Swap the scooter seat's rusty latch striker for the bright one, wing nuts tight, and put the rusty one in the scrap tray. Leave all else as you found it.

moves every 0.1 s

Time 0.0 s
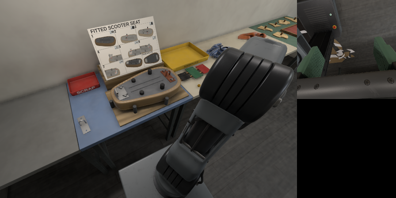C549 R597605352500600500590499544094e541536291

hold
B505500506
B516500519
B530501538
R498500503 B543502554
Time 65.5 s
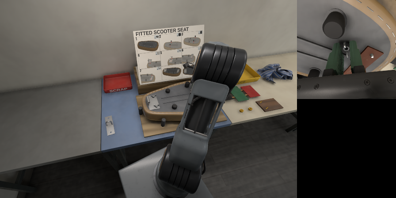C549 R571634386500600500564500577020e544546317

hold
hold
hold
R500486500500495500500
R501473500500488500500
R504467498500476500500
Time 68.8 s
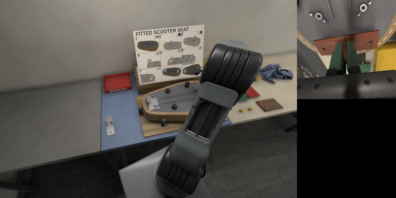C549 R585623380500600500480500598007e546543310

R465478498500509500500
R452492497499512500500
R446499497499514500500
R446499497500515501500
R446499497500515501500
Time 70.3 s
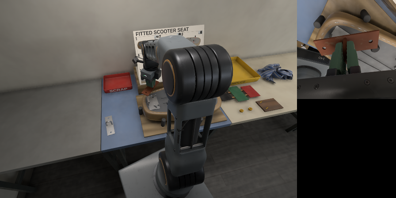C549 R506617375500600500551500586007e523537299

R445504503500515501500
R446506508500516501500
R448508513500517500500
R451511519500518500500
R455515525500518501500
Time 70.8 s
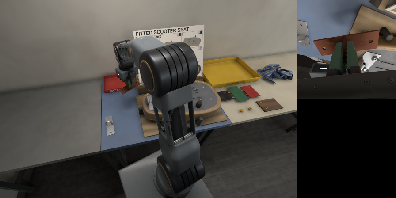C549 R476620380501600500576499565007e512542310

R461519531500517501500
R467521537500517500500
R473524542501516500500
R479525545501515501500
R482525546501515501500
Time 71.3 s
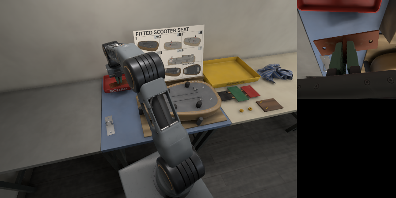C549 R459631400500600500592500540007e499560329

R484524545500514500500
R486521538500512500500
R490516528501509500500
R495509516
hold
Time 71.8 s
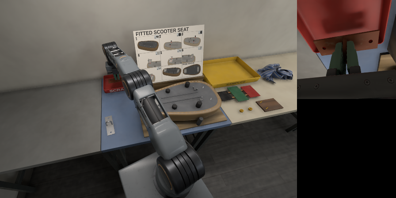C549 R452640416501600500598500522007e493586342

hold
hold
R501511501501500501500
R501521501
R501526501501501501500
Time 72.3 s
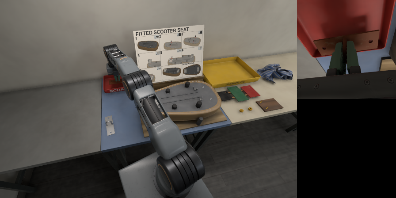C549 R452644417500600501598500522007e493586343

R501525501
R501520500
R500515500
R500511500
R500509499
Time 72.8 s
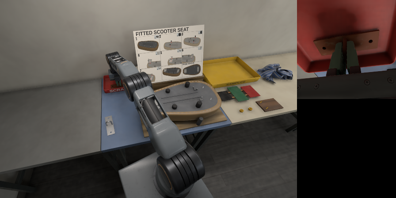C549 R452655417499600501598501521007e493589344

R500505499
R500504500
hold
hold
R500505500500500500517
hold
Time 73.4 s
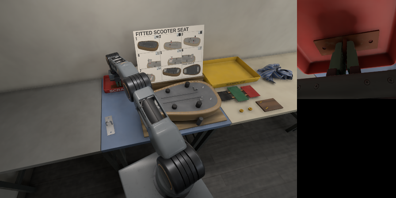C549 R452656417499600502598500521007e492590344

hold
R500503500
hold
hold
R500497500
